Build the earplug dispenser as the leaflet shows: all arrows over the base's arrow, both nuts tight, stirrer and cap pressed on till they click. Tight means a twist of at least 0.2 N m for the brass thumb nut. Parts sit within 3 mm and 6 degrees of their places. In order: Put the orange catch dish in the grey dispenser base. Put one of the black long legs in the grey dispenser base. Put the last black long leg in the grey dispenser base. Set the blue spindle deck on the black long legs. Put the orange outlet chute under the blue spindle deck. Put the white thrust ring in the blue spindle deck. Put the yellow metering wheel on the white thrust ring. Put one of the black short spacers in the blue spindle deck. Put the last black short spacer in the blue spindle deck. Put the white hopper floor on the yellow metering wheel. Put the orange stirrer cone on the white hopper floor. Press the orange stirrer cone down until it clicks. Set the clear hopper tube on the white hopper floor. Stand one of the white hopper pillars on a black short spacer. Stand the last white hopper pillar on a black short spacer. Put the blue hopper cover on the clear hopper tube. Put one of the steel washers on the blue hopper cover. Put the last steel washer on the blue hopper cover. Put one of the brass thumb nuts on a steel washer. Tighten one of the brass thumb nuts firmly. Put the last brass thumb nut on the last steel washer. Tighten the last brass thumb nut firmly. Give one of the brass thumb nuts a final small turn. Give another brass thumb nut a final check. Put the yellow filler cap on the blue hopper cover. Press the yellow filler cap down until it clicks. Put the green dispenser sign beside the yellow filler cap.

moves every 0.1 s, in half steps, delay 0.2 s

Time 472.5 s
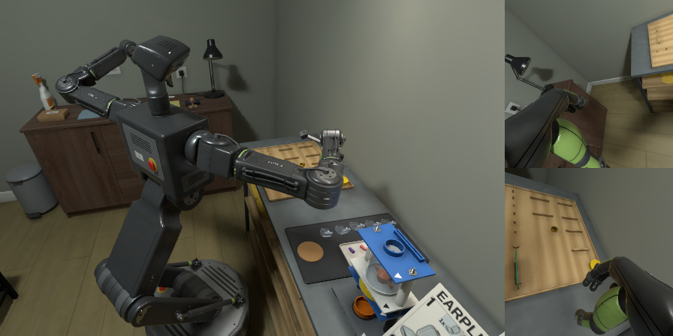C534 R567671494489599499551506586038t515520624i524573625m506573625r490540566l479539560e544617399 L386612597500600500433500426096t515512623i521394624m504394625r487393622l472396602e318593533

R487534598499506494500
R489534597500506496500
R489536599500506496500
R487536600499506494500
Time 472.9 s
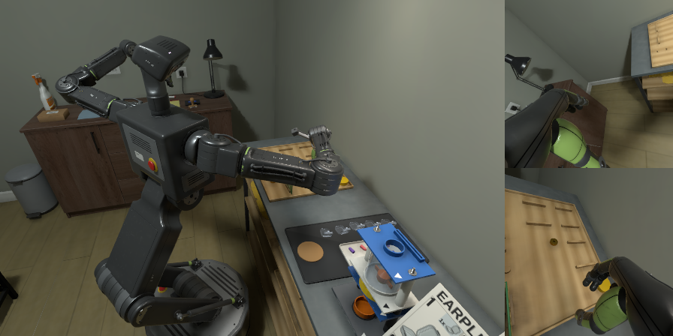C534 R564679516492600500555505583038t515520624i524573625m506573625r490540566l479539560e549623419 L386612597500600500433500426096t515512623i521394624m504394625r487393622l472396602e318593533

R487534600499506494500
R487534598499508494500
R489534593499508494500e477516601
R490534587501506494500
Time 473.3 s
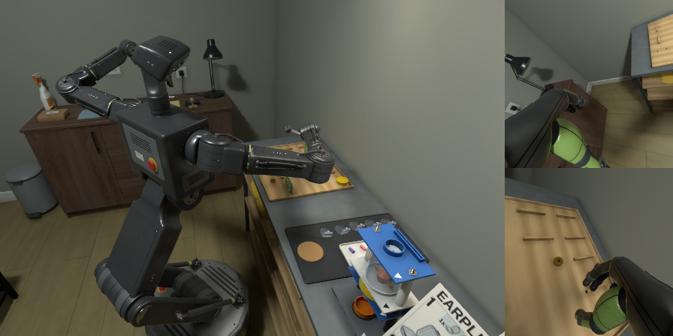C534 R562686538495600499559504580038t515520624i524573625m506573625r490540566l479539560e547629442 L386613597500600500433500426096t515512623i521394624m504394625r487393622l472396602e318593533

R491530577502504496500
R492530561500504496500
R494526545
R496524526502502498500
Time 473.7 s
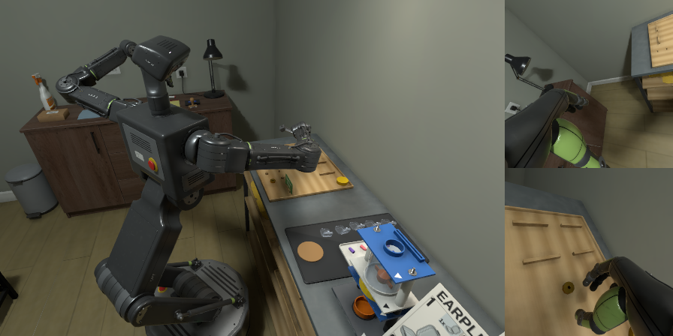C534 R559694556498600498562502578038t515520624i524573625m506573625r490540566l479539560e540633461 L386613597500600500433500426096t515512623i521394624m504394625r487393622l472396602e318593533

R497520512
R500510504
hold
hold
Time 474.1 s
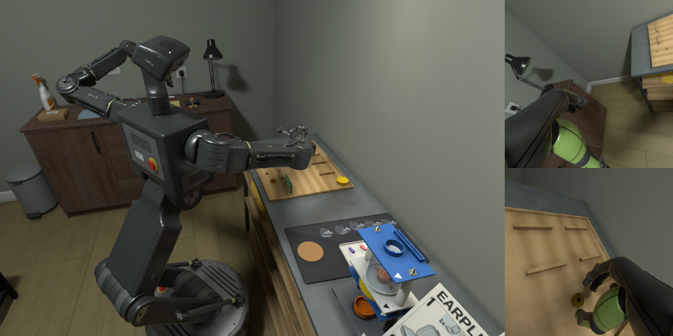C534 R559698560499600499563501578038t515520624i524573625m506573625r490540566l479539560e537635466 L386613597500600500433500426096t515512623i521394624m504394625r487393622l472396602e318593533

R500498498
hold
R500498496
R499498494
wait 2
